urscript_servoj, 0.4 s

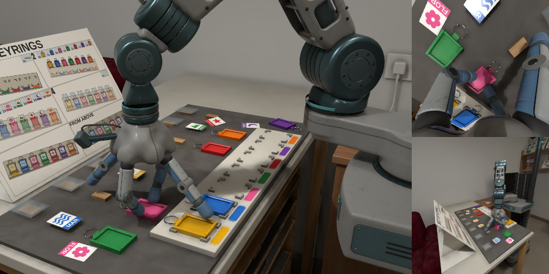R joints 12 -54 26 113 0 41 133, 491 211 871, 0 0 -100, 0 -100 0, 27, tips 0 -23 156, 122 0 140, 0 23 155, -122 0 140. Torso joints 591. Camera 106 743 1276, 41 -82 -39, -89 -45 0
servoj([0.2039, -0.9426, 0.4493, 1.9684, 0.0012, 0.7238, 2.3127])
rq_move(212)
set_thumb([0.000, -0.023, 0.156])
set_index([0.122, 0.000, 0.140])
set_middle([0.000, 0.023, 0.155])
set_ring([-0.122, 0.000, 0.140])
set_torso([0.591])

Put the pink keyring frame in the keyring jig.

servoj([0.2032, -0.9420, 0.4444, 1.9673, 0.0014, 0.7298, 2.3127])
rq_move(236)
set_thumb([0.000, -0.016, 0.154])
set_index([0.112, 0.000, 0.148])
set_middle([0.000, 0.013, 0.152])
set_ring([-0.115, 0.000, 0.145])
